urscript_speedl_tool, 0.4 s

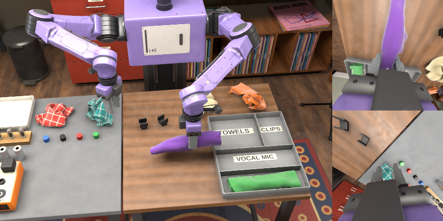R -226 1046 1025, 1 100 -9, -51 -7 -86, 33. L 67 1073 879, 0 100 -3, -6 3 100, 38. Base. Camera 1177, -2 72 69, 100 2 0

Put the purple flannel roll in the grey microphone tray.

speedl(in_tool([0.000, 0.000, 0.000, 0.00, 0.00, 0.00]), a=5) # right
rq_move(165) # right
speedl(in_tool([-0.160, -0.045, -0.009, 0.07, 0.01, 0.00]), a=5) # left
rq_move(166) # left
set_base([0.000, 0.000, 0.000])
